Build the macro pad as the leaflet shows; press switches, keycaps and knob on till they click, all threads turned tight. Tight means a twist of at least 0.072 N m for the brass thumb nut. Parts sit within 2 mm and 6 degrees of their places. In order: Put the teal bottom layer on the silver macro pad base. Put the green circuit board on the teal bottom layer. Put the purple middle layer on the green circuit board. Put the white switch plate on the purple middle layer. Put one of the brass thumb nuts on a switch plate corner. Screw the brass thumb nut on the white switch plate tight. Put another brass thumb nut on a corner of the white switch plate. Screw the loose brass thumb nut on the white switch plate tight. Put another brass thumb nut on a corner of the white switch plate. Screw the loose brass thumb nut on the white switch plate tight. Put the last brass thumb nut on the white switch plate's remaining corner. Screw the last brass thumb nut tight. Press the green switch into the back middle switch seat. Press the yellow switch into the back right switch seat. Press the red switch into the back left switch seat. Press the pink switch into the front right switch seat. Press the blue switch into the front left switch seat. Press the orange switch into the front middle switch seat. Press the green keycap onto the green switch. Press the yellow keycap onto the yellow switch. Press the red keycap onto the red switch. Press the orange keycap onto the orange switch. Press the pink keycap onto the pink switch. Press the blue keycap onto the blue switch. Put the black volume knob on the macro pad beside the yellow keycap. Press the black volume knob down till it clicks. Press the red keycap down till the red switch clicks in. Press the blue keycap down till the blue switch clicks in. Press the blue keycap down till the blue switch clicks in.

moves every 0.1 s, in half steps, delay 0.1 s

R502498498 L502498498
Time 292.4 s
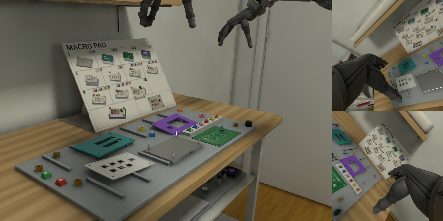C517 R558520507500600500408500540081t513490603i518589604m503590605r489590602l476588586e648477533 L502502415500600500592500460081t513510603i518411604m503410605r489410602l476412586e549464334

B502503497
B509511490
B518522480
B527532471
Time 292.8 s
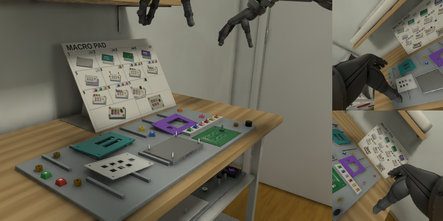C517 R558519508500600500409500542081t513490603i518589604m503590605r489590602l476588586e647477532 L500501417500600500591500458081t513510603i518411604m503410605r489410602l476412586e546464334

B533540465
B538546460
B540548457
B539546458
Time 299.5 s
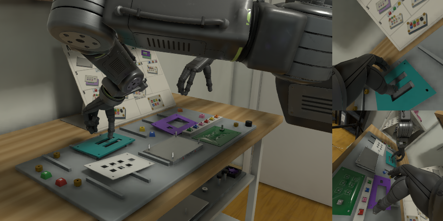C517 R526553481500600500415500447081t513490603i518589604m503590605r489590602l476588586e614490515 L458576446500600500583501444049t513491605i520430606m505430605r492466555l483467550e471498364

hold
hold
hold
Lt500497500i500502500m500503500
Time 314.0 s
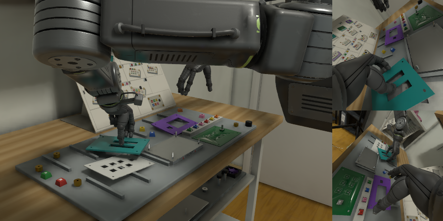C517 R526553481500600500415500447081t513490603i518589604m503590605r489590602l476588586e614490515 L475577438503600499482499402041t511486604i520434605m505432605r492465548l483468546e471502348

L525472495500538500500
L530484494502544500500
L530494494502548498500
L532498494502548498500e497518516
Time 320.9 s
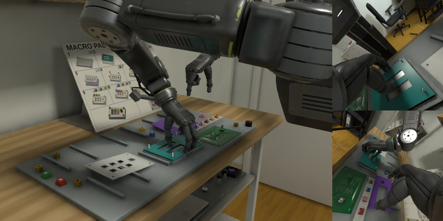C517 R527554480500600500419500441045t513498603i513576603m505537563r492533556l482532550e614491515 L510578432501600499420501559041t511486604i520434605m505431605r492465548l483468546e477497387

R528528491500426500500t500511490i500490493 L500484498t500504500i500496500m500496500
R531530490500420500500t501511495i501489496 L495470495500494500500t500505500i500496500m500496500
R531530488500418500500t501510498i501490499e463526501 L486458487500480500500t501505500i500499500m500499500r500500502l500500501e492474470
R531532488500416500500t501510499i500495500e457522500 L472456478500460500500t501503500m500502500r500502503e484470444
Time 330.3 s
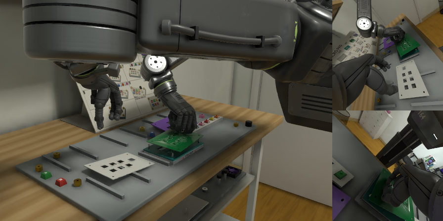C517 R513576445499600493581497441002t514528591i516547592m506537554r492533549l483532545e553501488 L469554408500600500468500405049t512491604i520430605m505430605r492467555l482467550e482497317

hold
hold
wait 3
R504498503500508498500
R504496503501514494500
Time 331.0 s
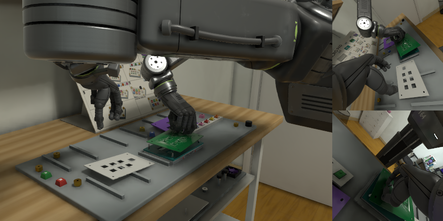C517 R513576445498600493581497441002t514528591i516547592m506537554r492533549l483532545e553501488 L469554408500600500468500405049t512491604i520430605m505430605r492467555l482467550e482497317

R504496503502520492500
R504496501502520490500
R504498501499516494500
hold
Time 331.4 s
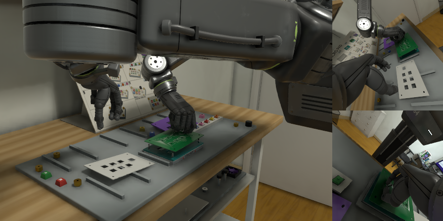C517 R513576446502600494574494433002t514528591i516547592m506537554r492533549l483532545e554501489 L469554408500600500468500405049t512491604i520430605m505430605r492467555l482467550e482497317

hold
R502498498500500500500
hold
hold
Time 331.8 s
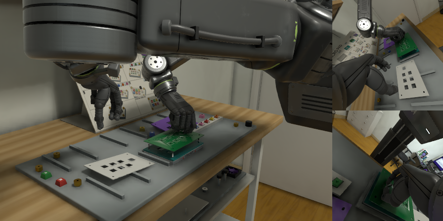C517 R513576446503600493572493431002t514528591i516547592m506537554r492533549l483532545e554502490 L469554408500600500468500405049t512491604i520430605m505430605r492467555l482467550e482497317

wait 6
R504502501
R502504500
R502508500
R502510500
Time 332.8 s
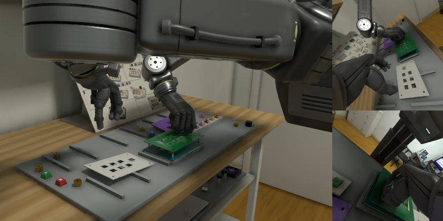C517 R513576445503600493572493431002t514528591i516547592m506537554r492533549l483532545e554502489 L469554408500600500468500405049t512491604i520430605m505430605r492467555l482467550e482497317

R504510501
R504510501
R502510500
R502510500
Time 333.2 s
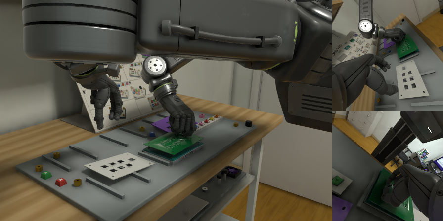C517 R513578445503600493572493431002t513528591i516547592m506537554r492533549l483532545e554503489 L469554408500600500468500405049t512491604i520430605m505430605r492467555l482467550e482497317

R502510500
R504510501
R504510501
R502508500e494504497
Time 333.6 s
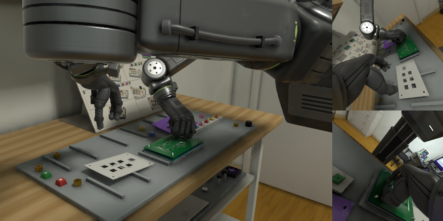C517 R513580445503600493572493431002t513528591i516547592m506537554r492533549l483532545e553505489 L469554408500600500468500405049t512491604i520430605m505430605r492467555l482467550e482497317

Re497502495
hold
hold
Rt502511495i502489494l500500501 Lt500499500i500501500
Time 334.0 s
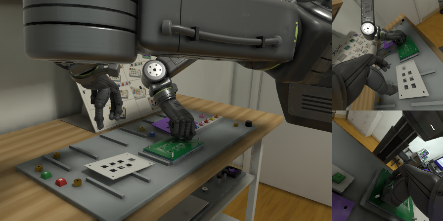C517 R513581446503600493572493431002t513528591i516547592m506537554r492533549l483532545e553505489 L469554408500600500468500405049t512491604i520430605m505430605r492467555l482467550e482497317

Rt500500501i500499500l500500501 Lt501489499i499505500m500505499r500499499
Rt500499500i500501500l501500500 Lt500498500i500502500m500502500r500500501
Rt500498500i500502500l501500500 Lt500492500i500504500m500504500r500499500
Rt500498500i500503500 Lt500502500i500501500m500501500r500500501
Rt500497500i500503500 Lm500501500
R504500499t500493500i499509499m500500503r500500503l500500501 Lt500503500
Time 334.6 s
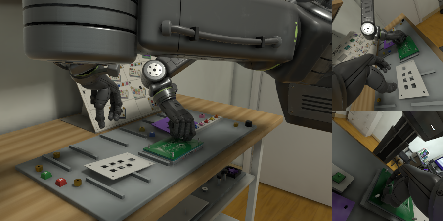C517 R513581446503600494572493431005t513526591i515549592m506537554r491533549l483532546e553505489 L469554408500600500468500405038t513485604i520434605m505434605r492466555l482467550e482497317

Rt501493500i499509499m500500505
Ri499505499m500499506r500499503l500501503
Rt502497500i499500500m500500505r500501503
Ri500498500m500500504r500501503l500500502 L505500505502494498500
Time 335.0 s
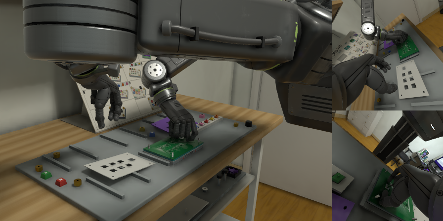C517 R513581445503600494572493431014t513520590i515557591m506536557r492533551l482532546e553505489 L469554408500600500468500405041t513487604i520434605m505434605r492466556l482467550e482497317

Rt501500500r500501503 L509502514502482498500
R502494500l500500501 L517506528502466498500
R504482501 L524510543502446498500
R505464505500504500500t500502501 L530516557503432496500e484496528
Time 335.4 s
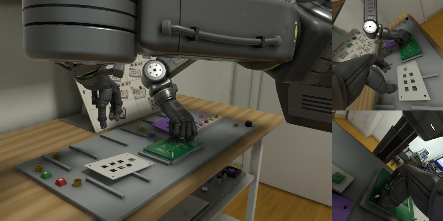C517 R513581445503600494572493431014t515519590i514556591m506536562r492534555l482532549e553505489 L470554410501600501477501403041t513487604i520434605m505434605r492466556l482467550e482497317

R510444510500512500500t500504500l500500501 L534516566505422495500e478500540
R520438522502528500500e539452538 L539518571505416493500
R533442537502548498500e564450557 L539516573505414493500
R545452552503566496500e588460572 L538516575505412493500
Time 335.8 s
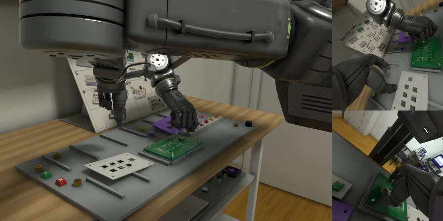C517 R514573447502600494567494426011t515522590i514556591m506536562r492534555l482533550e556500492 L475558420503600502520501402041t513487604i520434605m505434605r492466556l482467550e478496324

R551460561503576496500e609478580 L538516575507412493500
R553464561503578496500e621494579 L538516575505412493500
R553466561503580496500e627494568 L539516573505412493500e475502646
R553466561503580496500e632496556 L539518573502412490500e490482663
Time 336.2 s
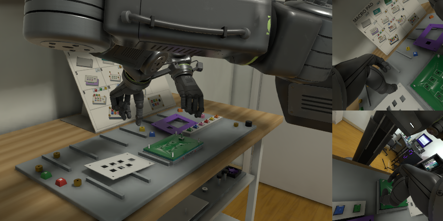C517 R522566456501600496532495405011t515523590i514556591m506536562r492534555l482533550e574494505 L481561433506600506566501425041t513487604i520434605m505434605r492466556l482467550e472496342

R553466561503580496500e634494545 L537518572502412490500e510462675
R553466561502578498500 L537518572500414490500e530452677
R552466559502578498500 L537518570498414487500e548446668
R552466559502578498500e632490512 L535518570498414487500e563454657
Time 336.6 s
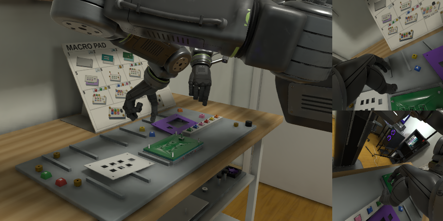C517 R531560467501600497484497401011t515523590i514556591m506536562r492534555l482533550e597492514 L487564445509599511594495467041t513487604i520434605m505434605r492466556l482467550e473492370

R550466557502580498500e632502503 L534516568499414485500e573462645
R552466557502580498500e631516495 L534518568497414485500e580472632
R552466559502580498500e627524486 L536516568497414485500e584486621
R548466556502576500500 L535516570497416483500e574514602
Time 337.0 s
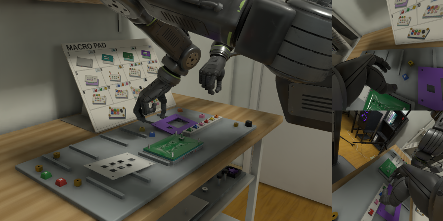C517 R540555478500600498441499419010t515523590i514556591m506536562r492534555l482533550e621492515 L493568458511598514597487518041t513487604i520434605m505434605r492466556l482467550e484485396

R545470552502572500500 L536516568497418483500e566536588
R537478542502560500500e580534477 L531518561497424483500e564538578
R527492530502544498500 L527518550497434485500e566530568
R517500518502528498500 L521516539498450487500e557522552
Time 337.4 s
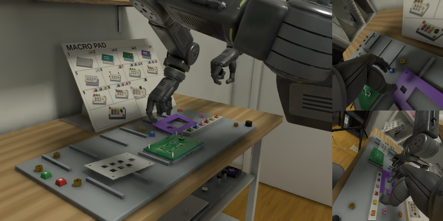C517 R548550487499600499412499452010t515523590i514556591m506536562r492534555l482533550e640497511 L499571470512598517575479563041t513487604i520434605m505434605r492466556l482467550e497488412

R509502508 L513516525500468492500e538522534
L506514513501484496500e521518518
hold
R499498496500500500500
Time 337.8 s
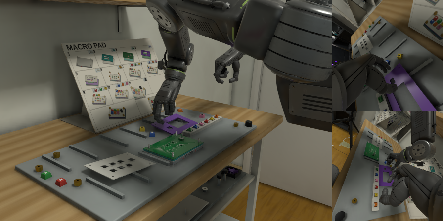C517 R550550490500600500407500463010t515523590i514556591m506536562r492534555l482533550e644500509 L502574476514597519557477579041t513487604i520434605m505434605r492466556l482467550e504492419

hold
hold
R500500498
hold
L501498496
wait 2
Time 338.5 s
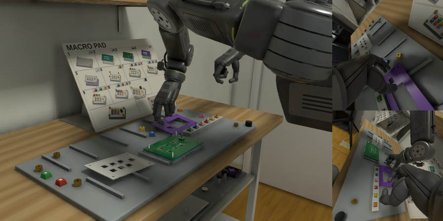C517 R550550490500600500407500463010t515523590i514556591m506536562r492534555l482533550e644500509 L502574476514597519557476579041t513487604i520434605m505434605r492466556l482467550e505492419

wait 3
R501498496
L499500496
hold
R499498496
L499498496
hold
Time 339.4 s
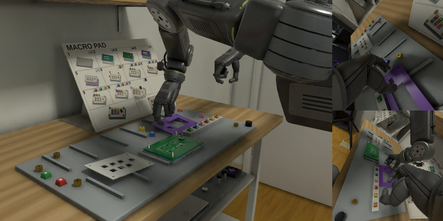C517 R550550490500600500407500463010t515523590i514556591m506536562r492534555l482533550e644500509 L502575476514597519557476579041t513487604i520434605m505434605r492466556l482467550e504492419

hold
hold
L501510496
L501522496
L501528496e497528504
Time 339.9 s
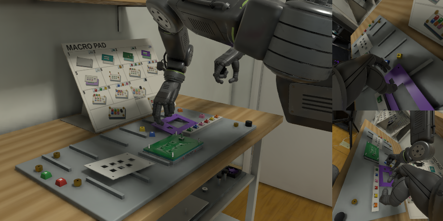C517 R550550490500600500407500463010t515523590i514556591m506536562r492534555l482533550e644500509 L502575475514597519557476579041t513487604i520434605m505434605r492466556l482467550e504492419

L501524496e496526501
L501518496e495526503
L501514496
hold
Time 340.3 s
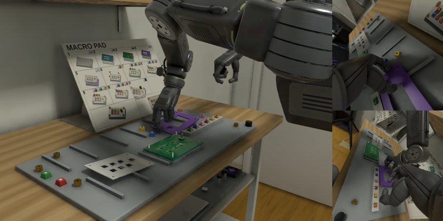C517 R549550490500600500407500463010t515523590i514556591m506536562r492534555l482533550e644499509 L502579475514597519556476579041t513487604i520434605m505434605r492466556l482467550e504496419

hold
L500500498
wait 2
L500502498498500502500i501499500
L500502498495500503500e519504516
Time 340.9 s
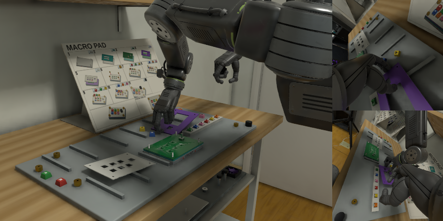C517 R550550490500600500407500463010t515523590i514556591m506536562r492534555l482533550e644499509 L502580475514597519557476579041t513487604i520434605m505434605r492466556l482467550e503497420

Lm500500501e520500514
hold
hold
hold
